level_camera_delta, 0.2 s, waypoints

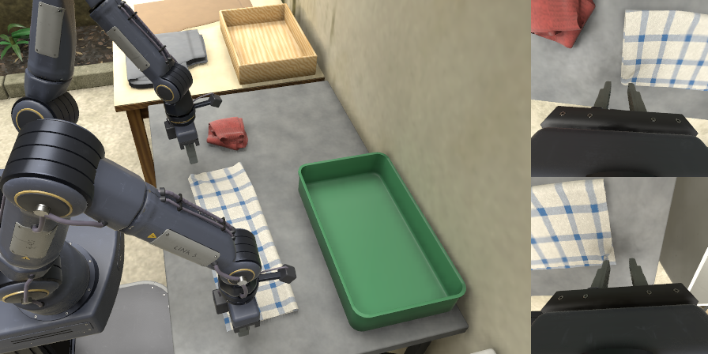R -45 834 406, -2 100 1, 29 1 -96, 35. L -187 816 852, 7 100 3, 29 1 -96, 30. Base. Camera 1714, 0 73 69, 100 0 0

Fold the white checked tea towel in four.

R527500517500500502500 L519495445502500496504 B500500500
